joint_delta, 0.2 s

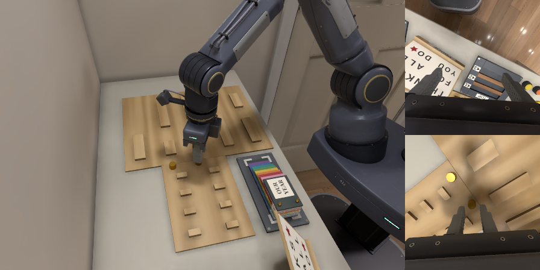R joints 22 29 17 93 -33 61 -120, 484 -312 39, 0 0 -100, -76 -65 0, 27. L joints -15 19 0 86 -20 81 19, 460 183 196, 0 0 -100, 0 100 0, 110. Torso joints 414. Base. Camera 747 60 551, -42 -58 -70, -83 56 3

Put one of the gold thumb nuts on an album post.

R500502498503498495503500 B500500500
